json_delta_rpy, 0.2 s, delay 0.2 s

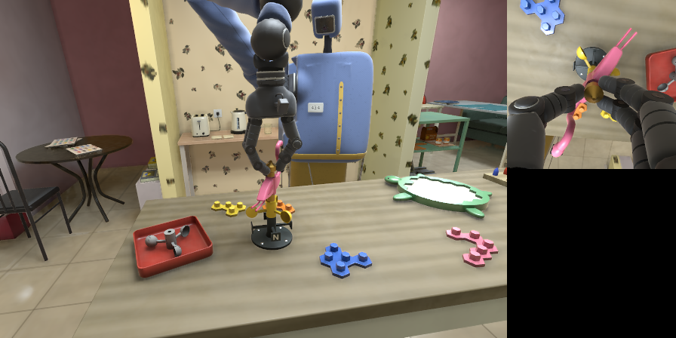R 772 -200 201, 0 0 -100, 32 -95 0, 16, tips 0 -20 176, 15 19 177, -15 18 178. Camera 1355 -154 403, -93 -14 -34, -14 99 -4

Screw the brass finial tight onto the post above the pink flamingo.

{"arm": {"position": {"x": 1.2, "y": -1.1, "z": 0.0}, "rotation": {"roll": 0.0, "pitch": 0.0, "yaw": -21.6}, "grip": 0.01}}
